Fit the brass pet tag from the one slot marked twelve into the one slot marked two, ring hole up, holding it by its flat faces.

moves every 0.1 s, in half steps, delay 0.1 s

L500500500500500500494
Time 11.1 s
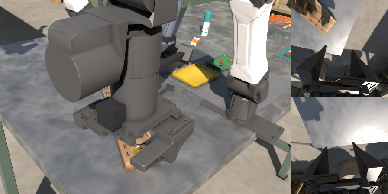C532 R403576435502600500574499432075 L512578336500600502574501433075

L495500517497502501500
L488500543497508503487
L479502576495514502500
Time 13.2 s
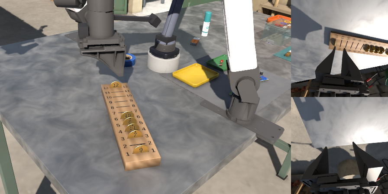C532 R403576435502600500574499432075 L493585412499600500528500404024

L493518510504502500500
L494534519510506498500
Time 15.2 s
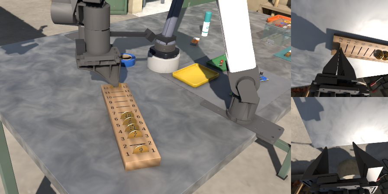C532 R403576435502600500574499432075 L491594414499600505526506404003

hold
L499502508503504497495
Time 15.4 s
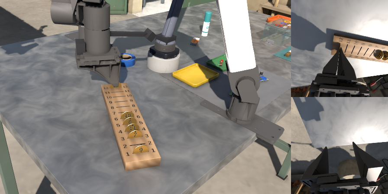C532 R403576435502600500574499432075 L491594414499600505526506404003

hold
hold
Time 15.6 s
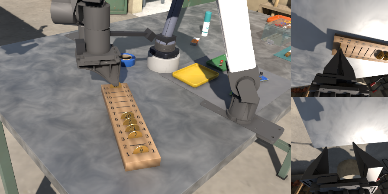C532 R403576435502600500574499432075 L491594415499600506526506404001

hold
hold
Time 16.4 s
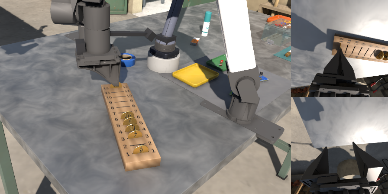C532 R403576435502600500574499432075 L492594415499600506526506404000

L499424497
L505414474502502505500
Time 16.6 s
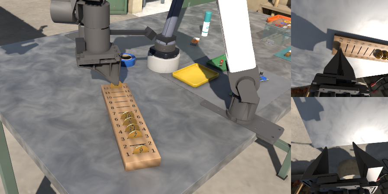C532 R403576435502600500574499432075 L492593414500600506526506404000

L516416444504500506500
L537440407504498502500
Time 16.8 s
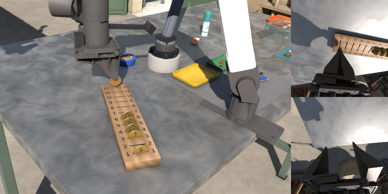C532 R403576434502600500574499432075 L491588414499600506525506403000

L553470375502498496500
L561490363
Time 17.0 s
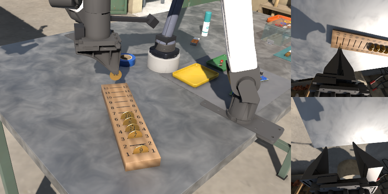C532 R403576435502600500574499432075 L492583409497600506527507404000

L567504363
L564502369
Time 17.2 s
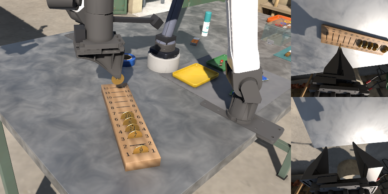C532 R403576435502600500574499432075 L495582398497600506531507405000

L555494369
L547492368503514503500
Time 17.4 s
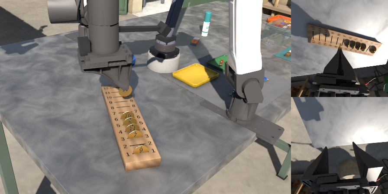C532 R403576435502600500574499432075 L499583388500600506532506405000

L542498370
L535514391
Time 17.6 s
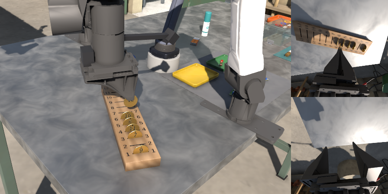C532 R403576435502600500574499432075 L503583377500600506532506405000

L523530418
L510540452
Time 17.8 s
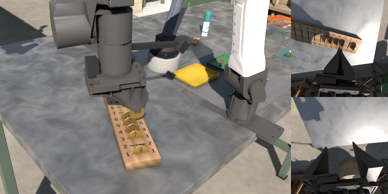C532 R403576435502600500574499432075 L507584368499600506532506405000

L500546476
L499540493
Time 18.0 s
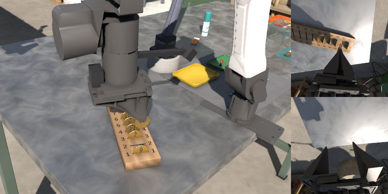C532 R403576435502600500574499432075 L508585363499600506530506405000

hold
hold
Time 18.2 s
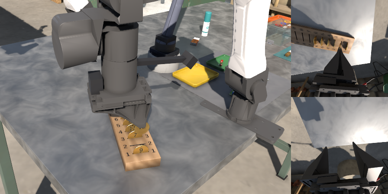C532 R403576434502600500574499432075 L508588362499600506528506404000

hold
L501524494498502499500
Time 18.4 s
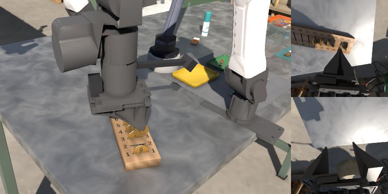C532 R403576435502600500574499432075 L508588361498600506527506404000

L502532486495502498500
L503536484
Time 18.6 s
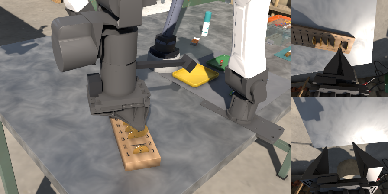C532 R403576435502600500574499432075 L508589361498600505527506404000

L503532484495502498500
L502526486
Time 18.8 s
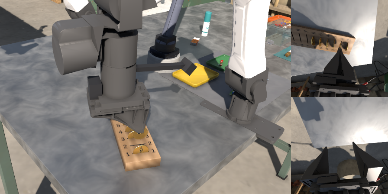C532 R403576435502600500574499432075 L508590361498600505527505404000

hold
hold
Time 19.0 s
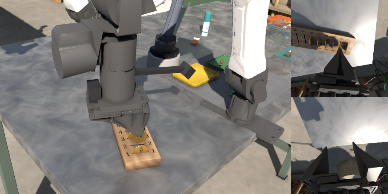C532 R403576435502600500574499432075 L507591360498600504526504404000

hold
L504508495497502501500
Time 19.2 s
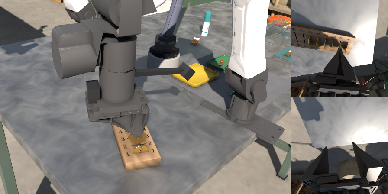C532 R403576435502600500574499432075 L507592360497600503526504404000

L501504498496504505500
hold
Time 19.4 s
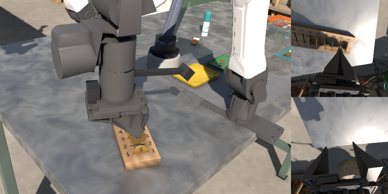C532 R403576435502600500574499432075 L507592360497600503526504404000

L501502498
L501502498
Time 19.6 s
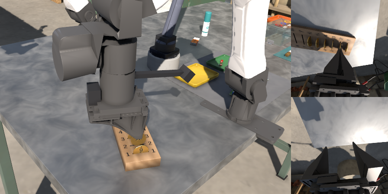C532 R403576435502600500574499432075 L507593360497600503526504403000

L502502496498502504500
hold
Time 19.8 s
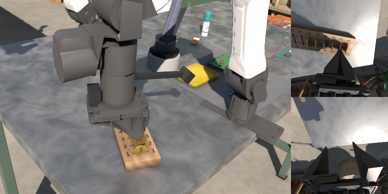C532 R403576435502600500574499432075 L507593360496600503525504403000

hold
L503508499498500499500
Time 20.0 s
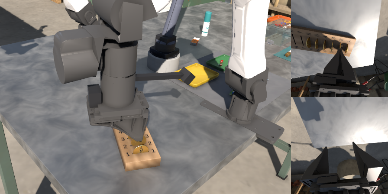C532 R403576435502600500574499432075 L507594360496600503525504403000

L504518500499498497500
L504524502497496497500
L504526502
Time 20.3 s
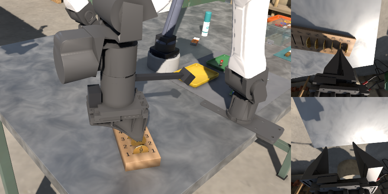C532 R403576435502600500574499432075 L507594360496600503525504403000

L502524501
hold
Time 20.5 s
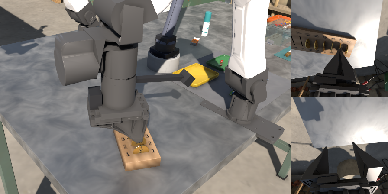C532 R403576435502600500574499432075 L507595360496600502526503403000

hold
L503508499499500497510
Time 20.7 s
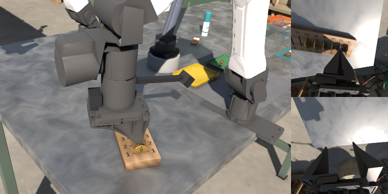C532 R403576435502600500574499432075 L507595360496600502526503404000

L503502499500500500516
L503500499
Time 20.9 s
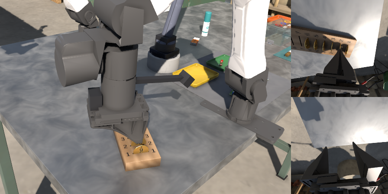C532 R403576435502600500574499432075 L507595360496600502526503404007

L503496499
L501478498497500501500
L500450500
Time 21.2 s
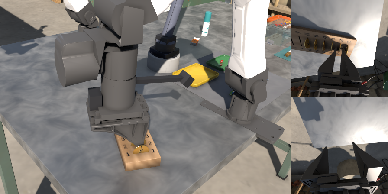C532 R403576435502600500574499432075 L507595360496600502526503404017

L499414497
L497380497
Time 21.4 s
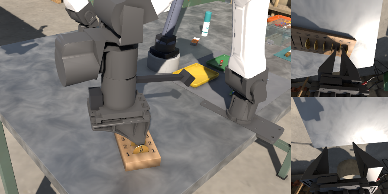C532 R403576435502600500574499432075 L508594360497600503526503404017

L499372497494500504500
L507386503
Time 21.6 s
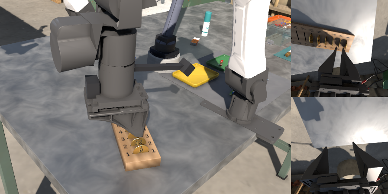C532 R403576435502600500574499432075 L505586359495600501526503404017

L517424510
hold
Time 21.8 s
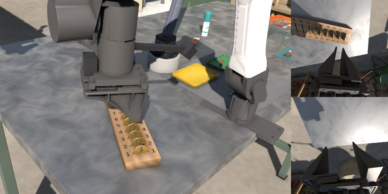C532 R403576435502600500574499432075 L505578359492600500526502404017

hold
L512484507
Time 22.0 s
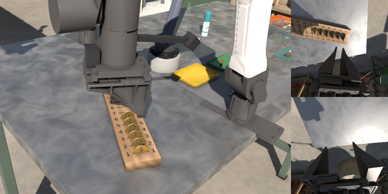C532 R403576435502600500574499432075 L506576359495600501526502404017

hold
hold
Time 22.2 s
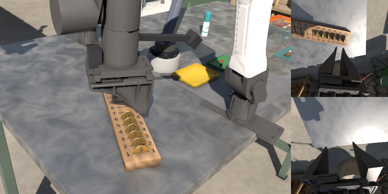C532 R403576435502600500574499432075 L507576360496600502526503404017

hold
L498488499497500503500
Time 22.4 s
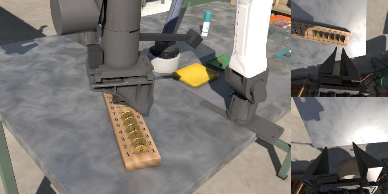C532 R403576435502600500574499432075 L507576360497600502526503404017

hold
hold
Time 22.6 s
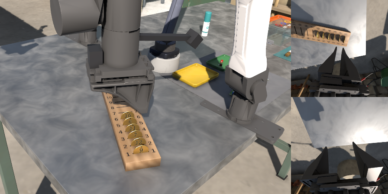C532 R403576435502600500574499432075 L508576360497600502526503404017

hold
hold
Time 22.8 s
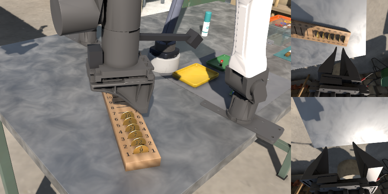C532 R403576435502600500574499432075 L507576360497600502526503404017

hold
hold
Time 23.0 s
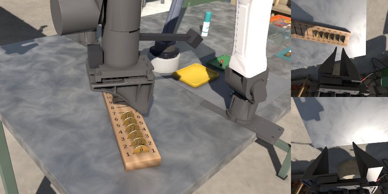C532 R403576435502600500574499432075 L507576360497600502526503404017

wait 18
L498488499
done
